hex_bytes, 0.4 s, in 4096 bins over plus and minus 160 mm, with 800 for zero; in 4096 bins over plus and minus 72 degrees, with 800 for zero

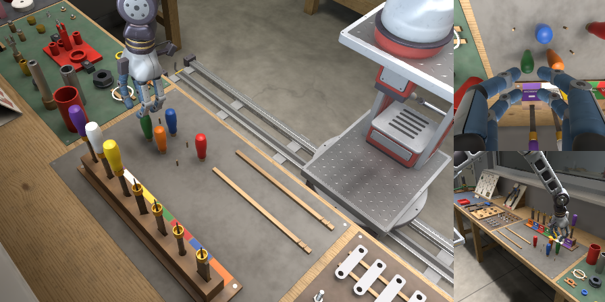R -194 655 662, -13 98 -13, 69 0 -72, 22, tips 18 -19 147, 18 19 147, -18 19 147, -18 -19 147. Camera 786, 0 78 63, 100 0 0

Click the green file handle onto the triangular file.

8437E6869800800800D2D800800800800800800800800800800800800
